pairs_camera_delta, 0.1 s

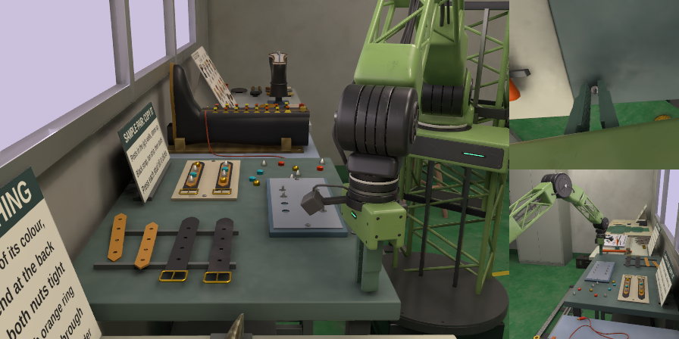R 157 167 734, 0 95 31, -17 -30 94, 14. Base. Camera 1181, 0 -95 -30

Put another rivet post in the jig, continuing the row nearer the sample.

position x=+0 y=-1 z=+0 rotation rx=-0.1 ry=+0.0 rz=+0.0 grip=-14 | base forward=+0 left=+0 turn_left=+0.0
